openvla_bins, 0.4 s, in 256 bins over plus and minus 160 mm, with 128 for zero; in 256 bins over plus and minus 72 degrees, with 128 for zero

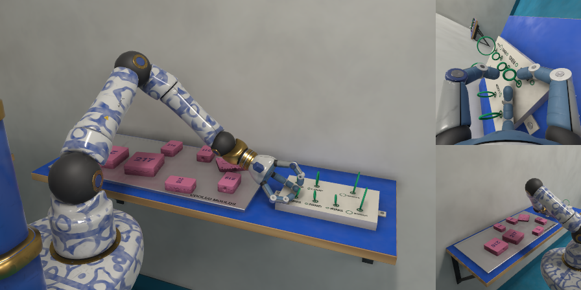R 220 126 1087, 82 51 -26, -33 79 52, 33, tips 0 -25 133, 21 12 133, -21 12 132. Base. Camera 584, 0 -92 -40

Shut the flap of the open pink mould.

125 131 125 141 114 149 59 128 128 128 128 128 128 129 128 128 128 128 128
